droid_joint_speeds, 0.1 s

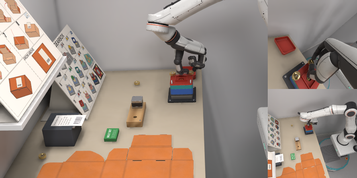R joints 22 19 101 -62 107 107, 432 -279 886, -3 -3 -100, -90 -44 4, 6, tips 23 46 155, 26 84 156, 9 63 95, -14 59 85, -31 58 77. Torso joints 405. Base. Camera 423 1433 1677, 13 -89 -44, -99 -11 -9

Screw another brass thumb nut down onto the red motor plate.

[0.45, 0.57, -0.84, 0.35, 1.17, 0.73, 1.00, 0.000, 0.000, 0.000, 0.000, -0.009, -0.001, 0.000, 0.001, -0.010, 0.000, 0.000, 0.000, -0.004, 0.015, -0.012, 0.000, 0.000, 0.000, 0.00]
